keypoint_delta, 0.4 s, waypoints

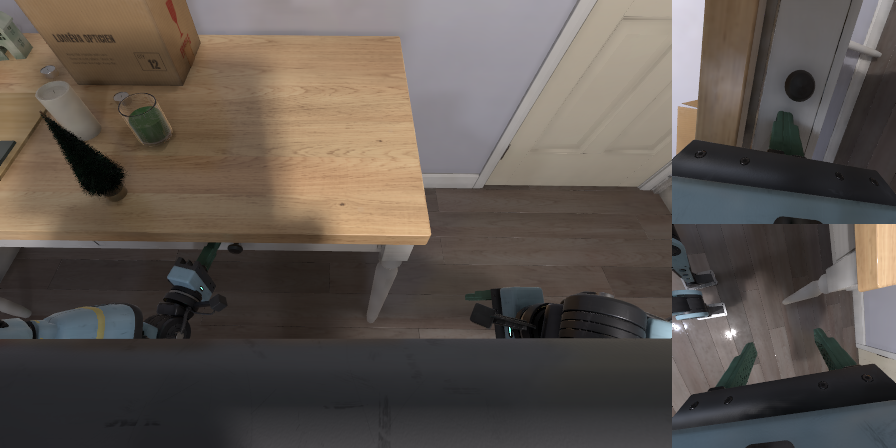R 232 547 142, -21 93 29, 0 -30 95, 80. L -274 654 352, 25 6 97, 1 100 -7, 0. Base. Head 0 58. Camera 1335, 0 85 53, 100 0 0

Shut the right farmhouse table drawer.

R500500500 L497497456499519499499490502 B500500500
